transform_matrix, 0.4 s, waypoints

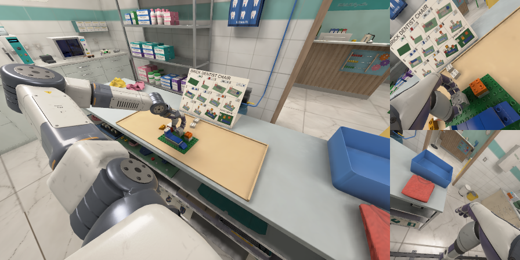R 351 -486 307, 0 0 -100, 100 0 0, 96, tips 15 -12 123, 21 106 124, 4 106 125, -13 107 122, -28 104 102. L 393 574 59, 1 -1 -100, -96 -27 -1, 26, tips 15 -26 124, 24 -66 125, 6 -66 125, -10 -43 56, -22 -42 51. Base. Head 52 39. Camera 103 66 518, 48 61 -63, 78 -62 0
right matrix: -0.001 1.000 0.001 0.351 1.000 0.001 0.002 -0.486 0.002 0.001 -1.000 0.307; gripper: 0.096; thumb: 0.015 -0.012 0.123; index: 0.021 0.106 0.124; middle: 0.004 0.106 0.125; ring: -0.013 0.107 0.122; little: -0.028 0.104 0.102
left matrix: 0.265 -0.964 0.009 0.393 -0.964 -0.265 -0.006 0.574 0.008 -0.007 -1.000 0.059; gripper: 0.026; thumb: 0.015 -0.026 0.124; index: 0.024 -0.066 0.125; middle: 0.006 -0.066 0.125; ring: -0.010 -0.043 0.056; little: -0.022 -0.042 0.051
base: 0.000 0.000 0.000
head: 0.901 0.682

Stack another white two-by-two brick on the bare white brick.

right matrix: -0.001 1.000 0.000 0.351 1.000 0.001 0.001 -0.486 0.001 0.000 -1.000 0.308
left matrix: 0.263 -0.965 0.009 0.396 -0.965 -0.263 -0.008 0.573 0.010 -0.007 -1.000 0.058; gripper: 0.010; thumb: 0.019 -0.057 0.113; index: 0.021 -0.051 0.121; middle: 0.006 -0.051 0.119; little: -0.022 -0.041 0.051
